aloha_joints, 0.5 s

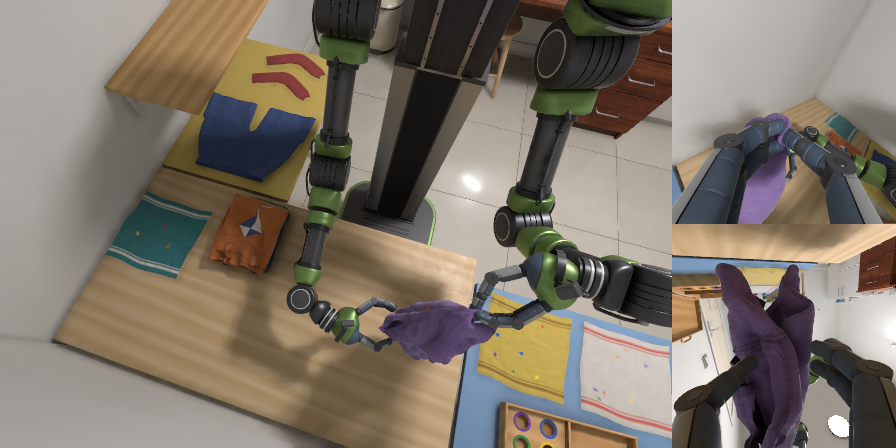R joints -5 21 57 92 -65 166, 567 59 187, -36 93 -7, -93 -36 0, 56, tips 0 -37 146, 12 36 147, -12 36 147. L joints 19 27 119 102 -111 82, 559 154 511, 56 -72 -42, -72 -67 20, 0, tips 0 6 146, 12 -7 147, -12 -5 147. Torso joints 642. Base. Camera 727 -52 1081, -39 -11 -91, -30 95 1
[0.337, 0.472, 2.083, 1.775, -1.934, 1.425, 0.00, 0.000, 0.006, 0.146, 0.012, -0.007, 0.147, -0.012, -0.005, 0.147, -0.092, 0.373, 0.997, 1.609, -1.142, 2.896, 0.44, 0.000, -0.037, 0.146, 0.012, 0.036, 0.147, -0.012, 0.036, 0.147, 0.642, 0.000, 0.000, 0.000]

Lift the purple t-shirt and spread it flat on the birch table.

[0.337, 0.472, 2.083, 1.776, -1.934, 1.424, 0.00, 0.000, -0.018, 0.132, 0.012, 0.012, 0.137, -0.012, 0.013, 0.137, -0.122, 0.359, 1.015, 1.613, -1.113, 2.900, 0.44, 0.000, -0.037, 0.146, 0.012, 0.035, 0.146, -0.012, 0.036, 0.147, 0.642, 0.000, 0.000, 0.000]
